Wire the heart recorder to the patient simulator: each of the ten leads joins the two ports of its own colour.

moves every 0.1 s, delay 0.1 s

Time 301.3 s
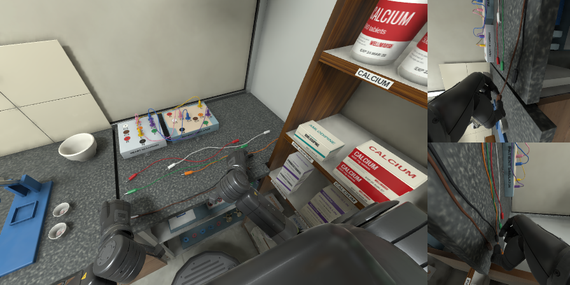C548 R532635343565567537457492590010t517529607i518564608m507543574r490540566l478539559e571630262 L420632290426567505500508400002t517466606i518442608m506455564r490457556l478458551e399618213

hold
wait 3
R503503498499499500500
R507506495499498500500
R508510495500498500500
R506512496500498500500t500503500i500497500
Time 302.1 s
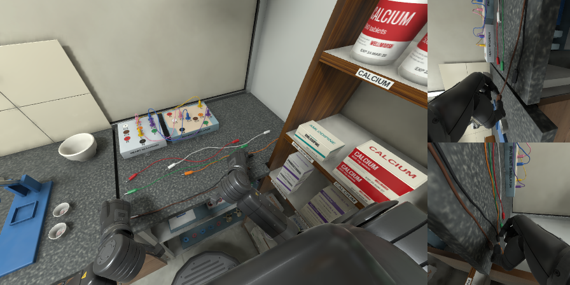C548 R533636342564567537456493589010t517529607i518564608m507543574r490540566l478539559e573629261 L420632290426567505500508400002t517466606i518442608m506455564r490457556l478458551e399618213

R503511498t500505500i500495500
R501509500
Ri500495500 L500500501
Rt501502500
Ri500499500
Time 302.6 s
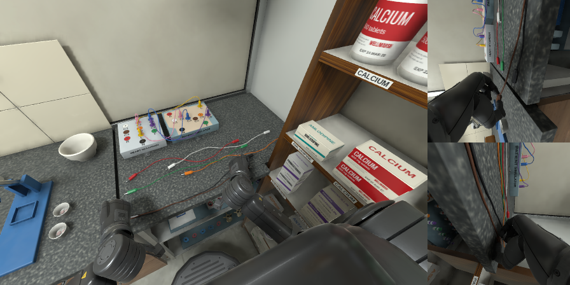C548 R535641341564567539454493588003t516533606i518560608m507543574r490540566l478539559e577629258 L420632290426567505500508400002t517466606i518442608m506455564r490457556l478458551e399618213

Rt502500499i501497498r500500499
Rt502504497i501494496m500500497r500500497l500500498
Rt502507496i502491495l501500497
Rm500500497r500500497
Rt502508497i502491496m500500497r500500497l501501497
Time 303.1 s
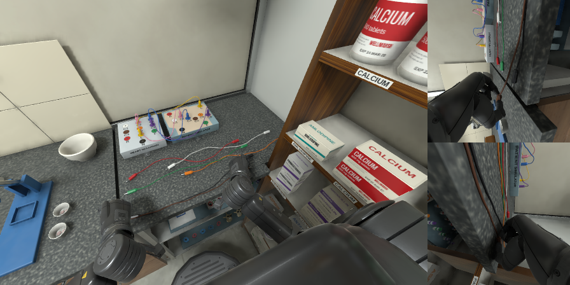C548 R535641341564567539454493589002t517534605i518558607m507543571r490540564l479539558e577629258 L420632290426567505500508400002t517466606i518442608m506455564r490457556l478458551e399618213

Rm500500497r500500497
Rm500500497r500500497l500500498
R500502500m500500497r500500497l500500498
R499500500 L500498502
R498492501m500500497r500501498l500501498 L498489506500500499500
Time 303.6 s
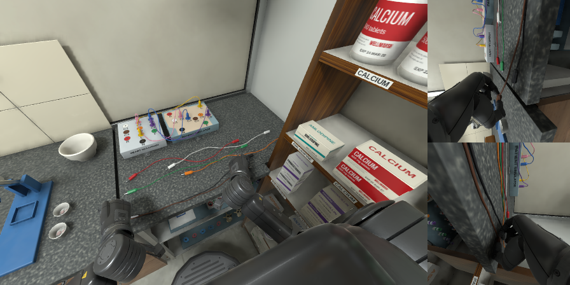C548 R535641342564567539454492589001t517534606i519558608m507543567r490540560l479540554e577629258 L420632290426567505500508400002t517466606i518442608m506455564r490457556l478458551e399618213

R495480504500501502500 L496478513501500497500
R491465511499502508500t501505497i500494497m500501498r500501498l500501498 L492467522505502493500e492492519
R487456517498504513500t500503498i499496498m500501498r499501499 L488461531508503489500
R483455522498505516500i500496498m500501499 L484460537511504486500
R481461525498505517500r499502500e463499539 L483464540511505484500
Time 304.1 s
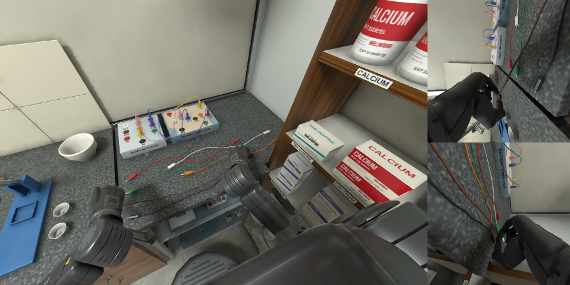C548 R531629345558573536458489590002t518534606i518558608m507544564r490541557l478541551e569630265 L418620299432572511499514401002t517466606i518442608m506455564r490457556l478458551e396615220

R480467528498505518500e472493546 L483469543510504483500t501496497
R479471530497505519500e482487550 L485474544507503482500t501495497i501505498
R479475532497504519500e483484546 L488478545505502481500t501494496i501506497m500500499
R478479532497504518500e484483540 L489481545503500480500t500493496i501507497
R477482532496504518500e483484534 L490485544502499479500t501492495i502508496
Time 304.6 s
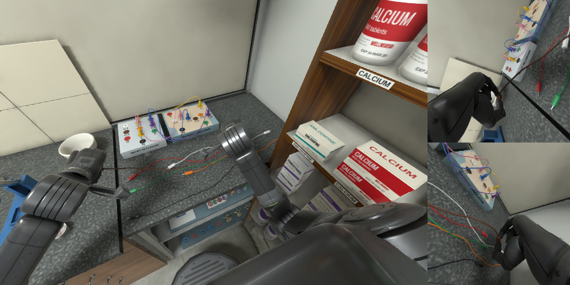C548 R520613359534590528470482594002t517534606i519558608m507545563r490543557l478541551e556626287 L411606320458587525500528404002t517466606i518442608m506455564r490457556l478458551e393610230

R477484532496504519500e486483531 L491487542501498480500t501491495i502509496
R477486532496504519500e491481530 L491489541500497480500
R478488532496504518500t500504498i501494497r500500499e495481528 L492491540499496480500
R478489531496504518500t500505498e493482523 L493494539499495481500i501509495
R478491531496504519500t500506497i501493496e493484520 L493495538499495481500
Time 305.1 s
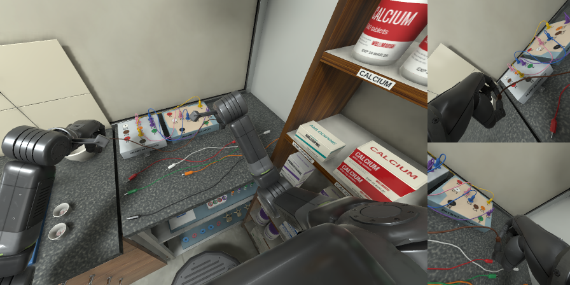C548 R507606375506598519483482597002t517534606i519558608m507545563r490543557l478541551e549617303 L407600342490596524515526404002t517466606i519443609m506455563r490457556l478458551e397606247

R478494529496504519500t500507496i501492495e493485517 L493497537499494481500
R479496529496505518500t501508496i502491495e495486516 L493499536499493481500
R478497529496504518500e495486513 L493501536500493482500
R478500529496504518500e497487512 L493504535500493482500
R479503527497504519500e497490509 L492507533501492482500
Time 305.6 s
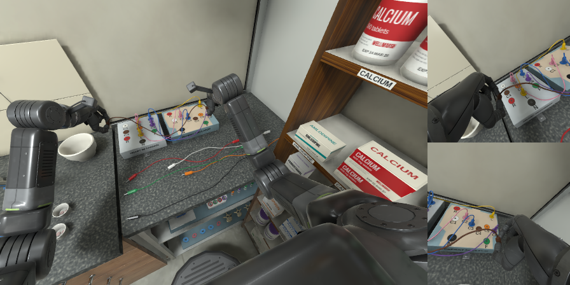C548 R494603390476596512496487599002t517534606i519558608m507545563r490543556l478541551e546609312 L405599362521595523532515406002t517466606i519443608m506455563r490457556l478458551e403599262

R479507526497504519500e498492508 L493511532502491482500
R480510525497504519500e494494505 L493515529503490483500e505490512
R480516523496503518500e495496503 L492520527504490483500e503491509
R482525519497503518500e498500500 L491529523504490484500
R484532516497503517500e502502498 L493537519505491484500
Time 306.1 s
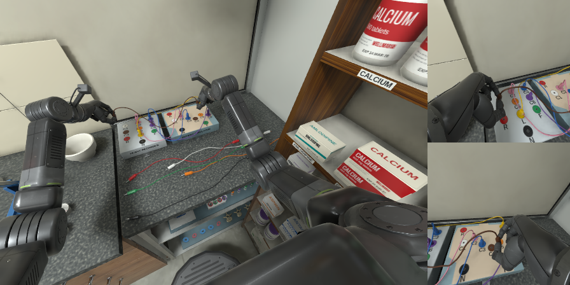C548 R482607404446584507505495600002t517534606i519557608m507545563r490543556l478541551e544604316 L402605379546583530549505413002t517466606i519443608m506455563r490457556l478458551e407593270

R491532510498502512500e505503498 L496536511504493489500
R497526504499501506500e504504497 L498529504502496495500
R500516500500501502500e502503497 L500516500
Rt501506497i501493497m500501499r500501499 Lt501494497i500506497r500499499
R500499499501500500500t500504498i500495498 L500499498t501496498i500504498
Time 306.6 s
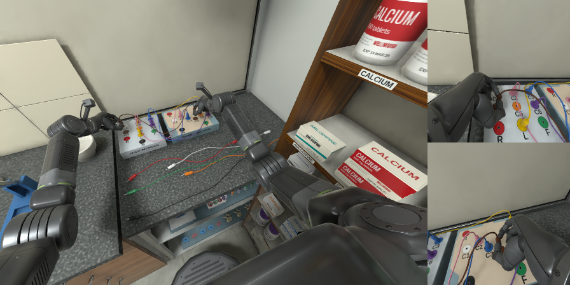C548 R477620409432573506509500600002t517534606i519557608m507545563r490543556l478541551e545605315 L400620385557573539557500418002t517466606i519443608m506455563r490457556l478458551e411595271

hold
Rm500500501r500500501 Lr500500501
Lm500500501
R501499498
L501498498
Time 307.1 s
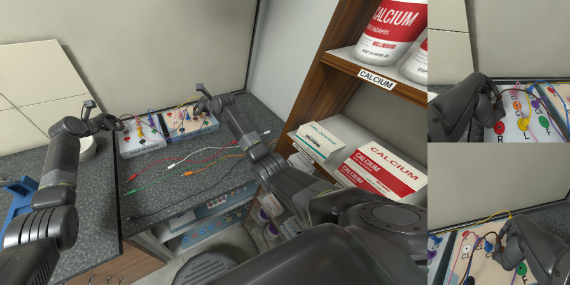C548 R477620409432573506509500600002t517534606i518557608m507545563r490543557l478541551e545605315 L400621385556573539557500418002t518466606i518443608m506455563r490457556l478458551e411595271

L501497497
hold
R500499499
hold
hold
R500499499501503500500 L500500499501497500500
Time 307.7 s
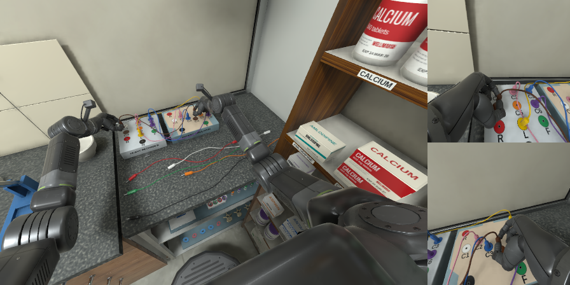C548 R477620409432573506509500600002t517534606i518558608m507545563r490543557l478541551e546606315 L400620385556573539557500418002t518466606i518443608m506455564r490457557l478458551e411596271

R500500498502507500500 L501500499502493501500
R501502497503511499500e498507493 L501502498503489502500
R501502497503512499500e501506494 L501502498503488502500
R501505498503509499500 L501505498502491501500
R500507498501505500500 L501507499502495501500
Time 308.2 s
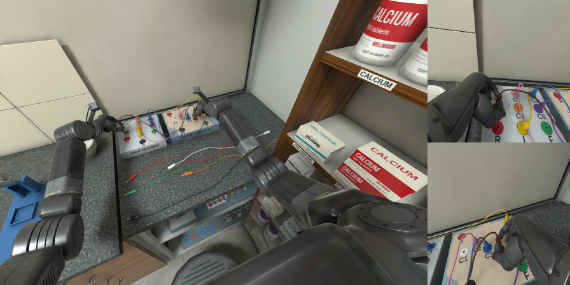C548 R477622409435574518522496597002t517534606i518558608m507545563r490543557l478541551e545608312 L400621385549573548567504426002t518466606i518443608m506455564r490457557l478458551e414601268

R499506499 L501507500
R500505499 L501506500
R501504499 L500504499
R501504499 L500502499
L500501498
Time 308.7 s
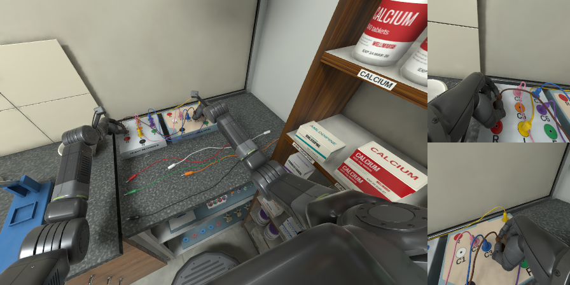C548 R477625409435573521526495596002t517534606i518558608m507545563r490543557l478541551e545610310 L400625385546572552570506429002t518466606i518443608m506455564r490457557l478458551e415603267

Rt501505498i501494497
Rt500506498i501493497r500500499
Rt501507497i502492496
Rt501508496 Lt500496497
Rt501509495i502491495m500500499 Lt500495497i501505498
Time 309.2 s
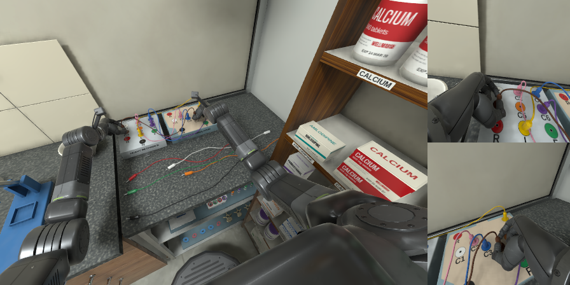C548 R477625409435573521526495596003t518534607i518557608m507545563r490543556l478541551e544610311 L400625385546572552570506429002t518466606i518443608m506455564r490457557l478458551e415603267

Rt501512494i502488494 Lt500493495i501507496
Rt501517491i502484490 L501499500t500493496m500500499r500500499
R501499499t501518490i501484489 L501498500
R501499500i498485490 L501499500
R502502500i501483489 L500500500
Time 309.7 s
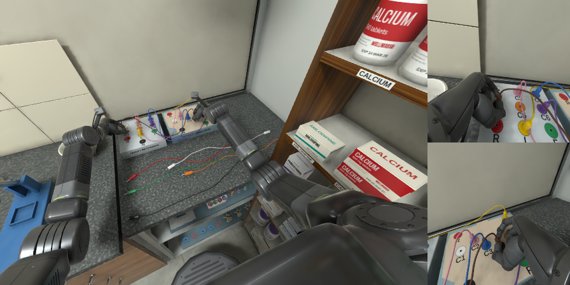C548 R477625409435573521526495596002t517534607i521556609m507545562r490543556l478541551e544610311 L400625385546572552570506429002t518466606i518443608m506455563r490457556l478458551e415603268

Rt503519489 L500501499
R501503499 Lt500492496i502508496
Lt500490495i502510495
Lt500488494i502511494
L501501500t500487492i502513492
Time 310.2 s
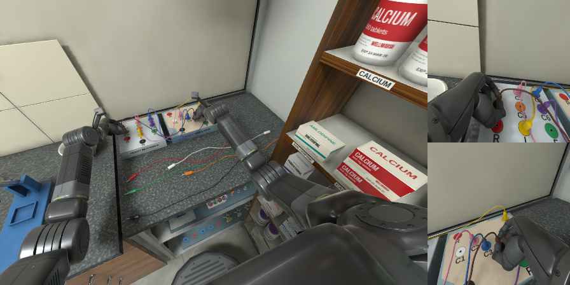C548 R477625409435573521526495596002t517534607i519557609m507545562r490543556l478541551e544610311 L400625385546572552570506429002t518466606i519443608m506455563r490457556l478458551e415603268

R501502499500500500500 Lt501485491i503514491
Lt501484490i503516490
hold
Rt503521487i504481486 Lt501482489i503518488
R501503500t503523486i504479485 L500501500t502480488i504519487
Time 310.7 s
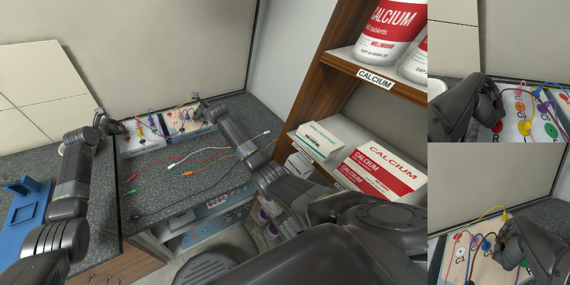C548 R477625409435573522526495596002t517534607i519557609m507545562r490543556l478541551e544610311 L400625386546572552570506429002t518466606i519443608m506455563r490457556l478458551e415603268

R501504500t503523485 L500502500t502480487
R501504499
L501503499
hold
R501502499
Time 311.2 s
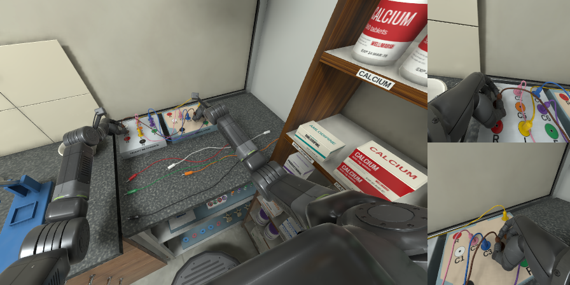C548 R477626410435573522526495596002t518534607i519556609m507545562r490543556l478541551e544610311 L400626386546572552570506429002t518466606i518443608m506455563r490457556l478458551e415603268

hold
hold
L500503499t502477484i505522484
hold
L501503499i505522483
L501502499t502477483
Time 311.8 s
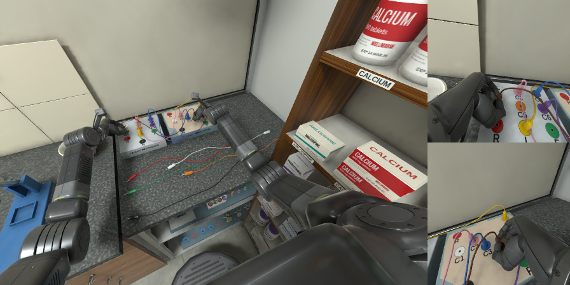C548 R477626410435573522526495596002t518534607i519556609m507545562r490543556l478541551e544610311 L400626386546572552570506429002t518466606i519443608m506455563r490457556l478458551e415603268

hold
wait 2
L500502499
hold
hold
L501503499
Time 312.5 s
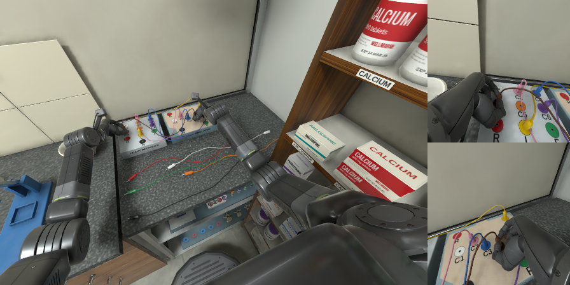C548 R477626410435573522526495596002t518534607i519556609m507545562r490543556l478541551e544610311 L400626385546572552570506429001t518465606i519442608m506455563r490457556l478458551e415603268

hold
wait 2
L500503500
hold
L501504499
hold
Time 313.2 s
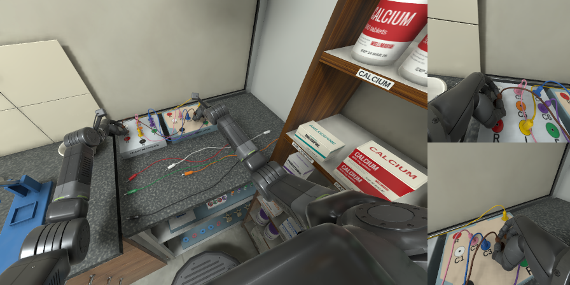C548 R477626410435573522526495596002t518534607i519556609m507545562r490543556l478541551e544610311 L400626386546572552570506429001t519465606i519442608m506455563r490457556l478458551e415603268

hold
hold
hold
R500502500t503526482i505477482 L500502499
L500501499
R501504500i505476481 L500503499
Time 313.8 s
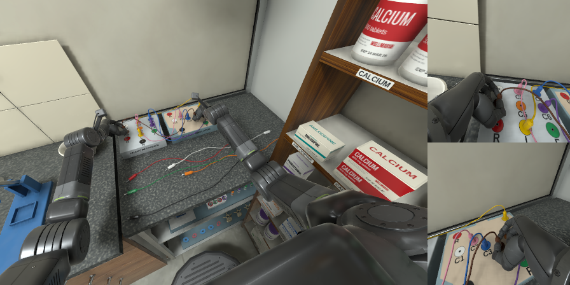C548 R477626410435573522526495596002t518534607i519556609m507545562r490543556l478541551e544610311 L400627386546572552570506429001t519465606i519442608m506455563r490457556l478458551e415603268

R501507500 L501506499
R501509501 L500508499
R501510501 L500509499
R501510500 L500510499
R501511500
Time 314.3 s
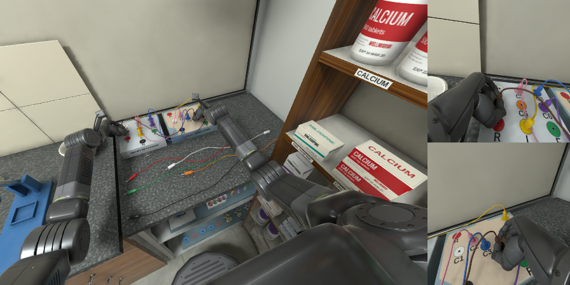C548 R477627411435573522526494596002t519533607i519556609m507545562r490543556l478541551e544610312 L399627386546572552570507429001t519465606i519442608m506455563r490457556l478458551e415603268

Re504501500 L501510500
R500511499 Lt500478484i505523483
Re504500501
R500510500
hold
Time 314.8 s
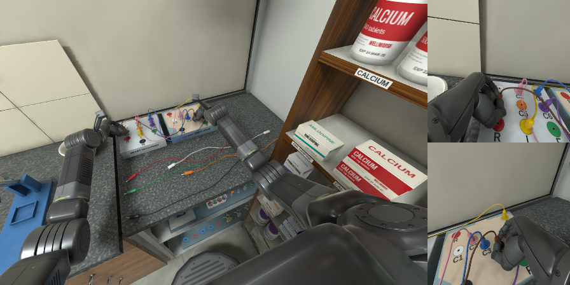C548 R477628410435573522526494596002t519533607i519556608m507545562r490543556l478541551e545610312 L399627386546572552570507429001t519465606i519442608m506455563r490457556l478458551e415604268

hold
hold
R499502501500500500500 L500502499
R499499501t502527482i505477482 L500498498500500500500t499482489i504518488
Rt501521488i504483488m500499503r500499502l500500501 L500497498t499494497i501507497
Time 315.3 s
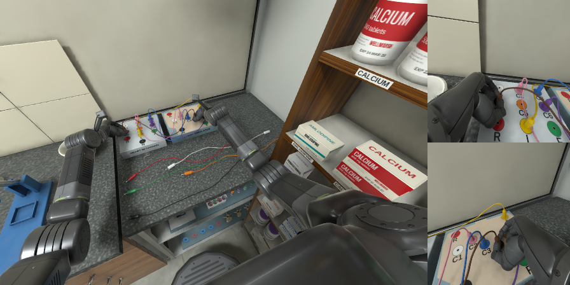C548 R477628410435573522526495596002t519533607i519556608m507545562r490543556l478541551e546610312 L400628385546572552570506429001t519465607i518442609m506455563r490457556l478458551e415604268

Rt499508496i501497495m500499506r500496504l501498505 Lt501501500i500499500
Rt498498499i499507499m500497509r500498508 Lt501502500
R500499501t498496500i499509499m500499505r500499507l501498507 Lt501503500i500498500
Rt499495501i499509501m500500504l500499506 Lt501503500i500498500
Rt499497500i499504501m499500505r500500502l500500505 Lt500505500i499494499m500500502r500501501l500501501
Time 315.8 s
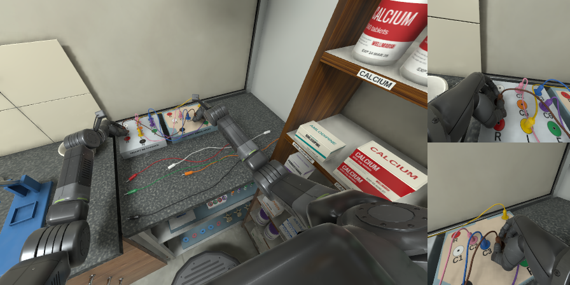C548 R477628410435573522526495596007t518531607i518563607m507543570r490540564l479539558e546610311 L400627385546572552571506429004t519468607i518441609m506455563r490457556l478458551e416604266

Ri500500501m499501507r500500502 Lt499502500m500501506r500500503
Rt500501499i500499500r500500501 Li500497499r500501504l501502505
Lm500500506r500502507l501501504
R500498499m500501502 L500498499m500500506
R499493499497500501500m500501501 L501493500497500498500r500501504l501501503
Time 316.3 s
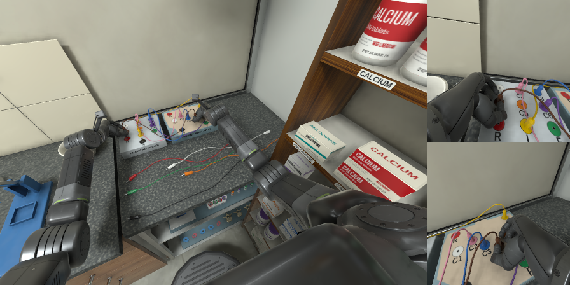C548 R477628410435573522526494596010t517529606i518565608m506544577r490540566l479539561e546610311 L400627384546572552571506429009t518470607i518436608m506456570r490459562l479460555e416604266

R497488499495500502500 L502487501495500496500m500500503r500500502
R496484499l500500499 L503484501496500497500r500500502l500501503
R497485498m500500498 L503486499m500500501
R498490498 L502490498t499500500
Rm500500498l500500499
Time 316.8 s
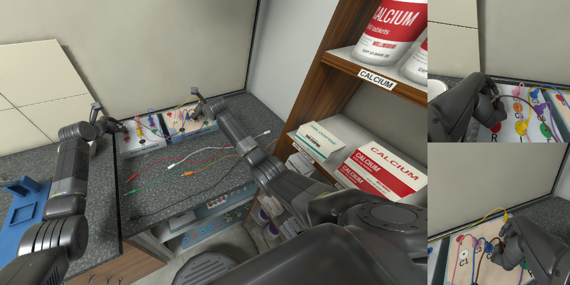C548 R476622409434573519526499596010t517530606i518565608m506544577r490540566l479539560e545608312 L401622385548573549571500429009t518470607i518436608m506456574r490460566l479462559e415602268

R500498499m500499498
hold
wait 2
R501498497
hold
hold
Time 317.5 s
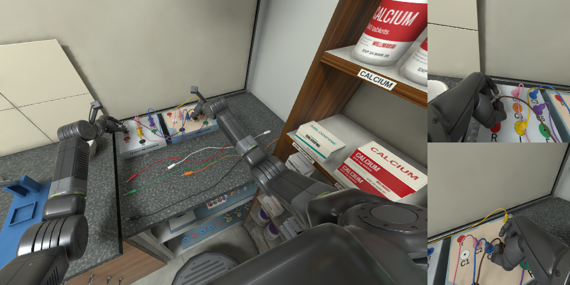C548 R476622409434573519526499596009t517530606i518565608m506543574r490540566l479539560e545608313 L401621385548573549571500429009t517470607i518436608m506457574r490460566l479461559e415601268

hold
R501499498
R502499498t500503500i500497500 L501499500t500497500i500503500
Rt500505500i500495500 Lt500495500i500505500
Li500505500
Ri501495500 Li500505500
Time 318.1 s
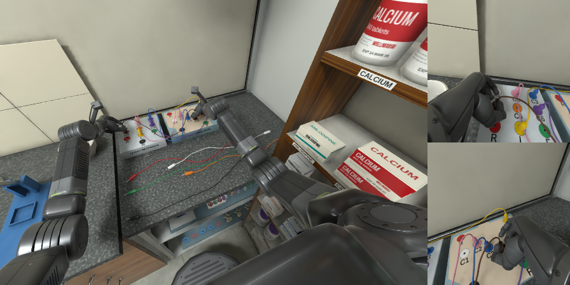C548 R476622409434573519526499596006t517532606i518562608m506543574r490540566l479539560e545608312 L401621385548573549571500429006t517468607i518438608m506457574r490460566l479462559e415601269

Ri501495500 Li500505500
Rt500501500i501495500 Lt500499500i500505500
Rt500502500i500495500 Lt500498500i500505500
Rt500503500i500495500 Lt500497500i501505500
Rt500503500i500495499 Lt500497500
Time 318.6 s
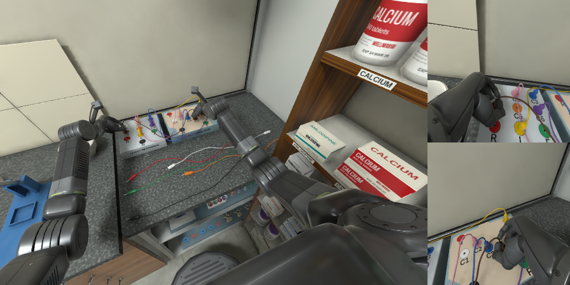C548 R476622409434573519526499596000t517536606i519556608m506543574r490540566l479539560e545608312 L401621385548573549571500429000t517464607i519445608m506457574r490460566l479461559e415601269

Rt500503500i501495499 Lt500497500i501505499
Rt500504500i501495498 Lt500496499i501505498
Rt500499500i501495498 Lt500495499
Rt500504498i501495497 Lt500499499i500502499
Rt501511494i502489493m500500497r500500497l500500497 Lt501490494i502510493m500500498r500500499l500499499
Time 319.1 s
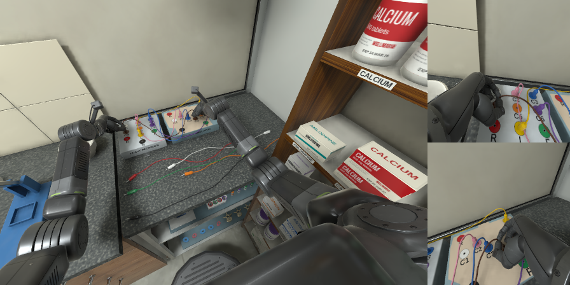C548 R476622409434573519526499596000t518538607i519552609m506543574r490540566l479539560e545608312 L401621385548573549571500429000t518462607i520448609m506457574r490460566l479461559e415601269

Rt501513493i502488492l501500497 Lt503481487i504518486m500500497r500500497l501499498
Rm500500497r500500497 Lt504475481i506523480m500500497l501499497
Rm500500497r500500497l501501497 Lm500500497r500500497
Rm500500497 Lm500500497r500500497l500500498
Rt501512493i502488492m500500497r500500497 L500498499m500500497l500500498
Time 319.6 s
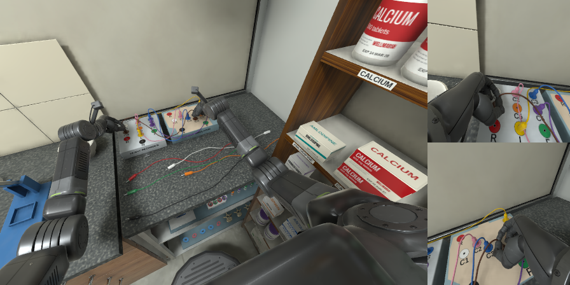C548 R476622409434573519526499596000t518539606i520551608m506543570r490540562l479540556e545608312 L401622385548573549571500429000t518460606i519450607m506456570r490460562l479460556e415601268

R500499499m500500497r500500497l500500498 L500499499m500500497r500500497l500500498
R500500499t501513492i502488491m500500497l500500498 L500500499m500500497r500500497l500499498
R501501499i503487491m500500497r500501497l500500498 L500501500m500500497l500499498
R501502499t502514492m500500497l500501498 L499502500m500500497r500499497l500499498
R501504499i503487491m500501498 L499503500m500500497l500499498
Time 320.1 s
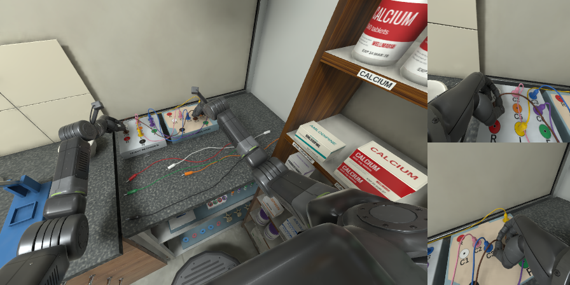C548 R476622409434573519526499596000t518540606i519550607m506543565r490541558l479540553e545608312 L401622385548573549571501429000t518460606i519450607m507456566r491460558l479459553e415601269

R501506499499500499500t502516490i503485489r499501499 L500506499m500499498
R501508500t502518488i504483487m500501499l500501499 L500508500r499499499l500499499
R501510500t503520486i505481485m500501499r500501499 L500509500m500499499
R500511500t503522484i505480483r500502499 L500510499i505521482r499498499
R500511499t503523484i505479483 L501511498t503477483
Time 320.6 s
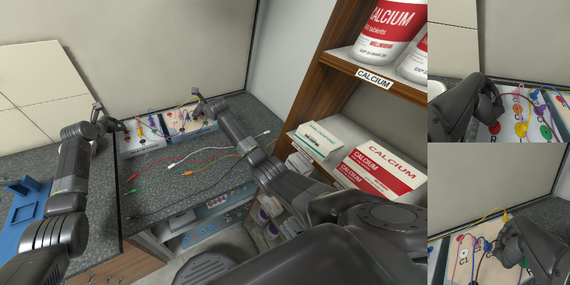C548 R476623410434573519526499597000t518540605i520550607m506545563r490542556l478542551e545608314 L400623387548572550571501429000t519460605i520450607m507455563r490458556l478458551e415600271

R500512499 L500511498
hold
hold
R500505499499500500500 L500504499499500500500
R500499499500500500500i505480483 L500498498500500500500t503477484i505521483
R500498499t502516490i503487490m500500502r500499502l500499501 L500498498t501484489i503514489m500501503r500501502l500501501
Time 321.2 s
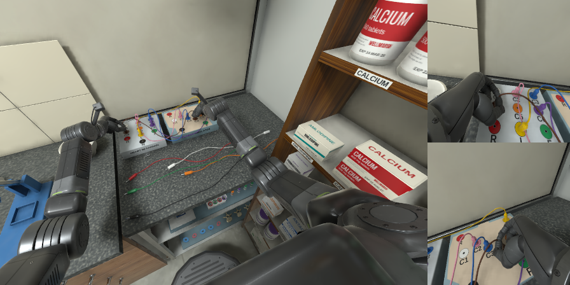C548 R476623410434572519526499597000t519540605i520550607m506545563r490543556l478542551e544608314 L400623387548572550571502429000t519460605i520450607m507455563r490457556l478458551e415601271

Rt500502498i500502497m500499505r500499504l501499503 Lt500498498i500498497m500501506r500501503l501502505
Rt499490502i498513501m500497508r500496507l501498507 Lt499509502i498487501m500501510r500502508l501502507
Rt500487502i498515501m500499509r500498508l500499505 L500499498t499512502i498485501r500501505l501502506
Rt500485504i498515502l500499502 Lt499514503i498486502l500501504
Rt500493500i499506500l500500502 Lt499506500i499494501m500500502r500500502
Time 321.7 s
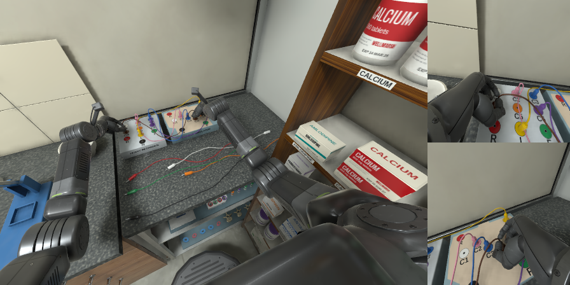C548 R476623409434572519526499597002t518534606i518560607m506542571r490540563l479540557e545608312 L401623385548572550571501429003t518466607i518440607m507457572r490459562l479461557e415602269

Rt500500499i500501500m500501502 Lt500501499i500499500l500500502
R500498499i500498500m500500501r500500501 L500496497t500498499i500502500m500500501r500500502
R501494498501502500500l500500501 L500487493500501500500r500500502e490499495
R502489498502505501500 L501477486500502500500e482499490
R503487496503508502500 L506470473498506501500r500501501
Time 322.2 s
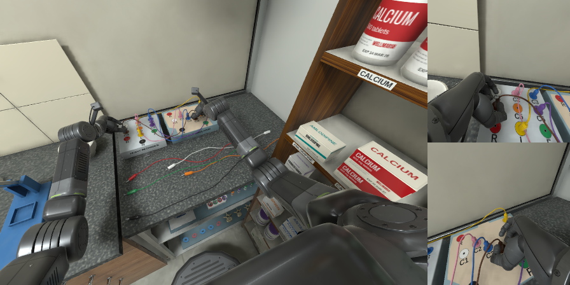C548 R476622409434572520527498596010t518529606i517565608m506543574r490540566l478540559e545608312 L401621384548572550570502429010t517471606i517435608m507457574r490459565l478461560e414602267

R502486495504511502500l501499501e499504496 L512471460497510501500
R502486495505513502500e501502498 L517479452497511501500
R502484495504514502500e501499501 L520488447496511502500
R501477494501512501500e498494506 L521497446496511502500
R500470493498510500500e493490510 L521502445496510501500
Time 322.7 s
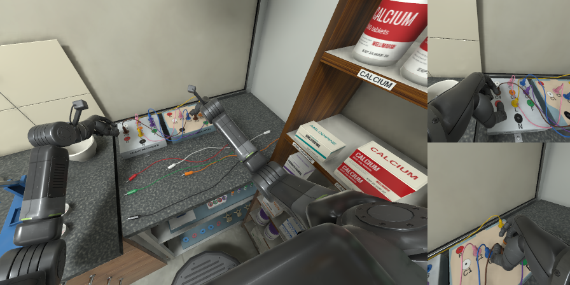C548 R478615408437568537545494589010t518529606i517565608m506543574r490540566l479539560e545610310 L407610365552575539560500420010t517471606i517435608m507457574r490460566l478461560e405607255

R500466493495503498500 L520506446497508501500
R499468494492496497500 L520508447497507501500
R501477496493494497500 L517508457497505501500
R501486498495495499500 L513505469498504501500
R502494499 L508503483
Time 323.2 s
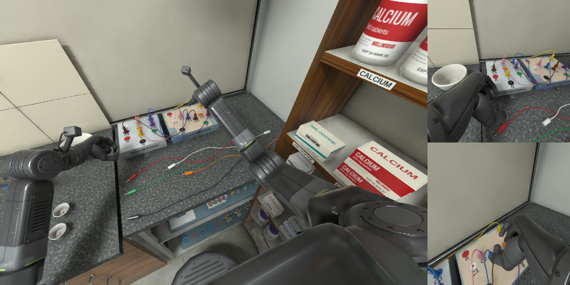C548 R478601405441573533548499588010t518529606i517565608m506543574r490540566l479539560e543604317 L417612339555579529549497413010t517471606i517435608m507457574r490460566l478461560e402615236

hold
R501499499500499500500
R500499499
hold
hold
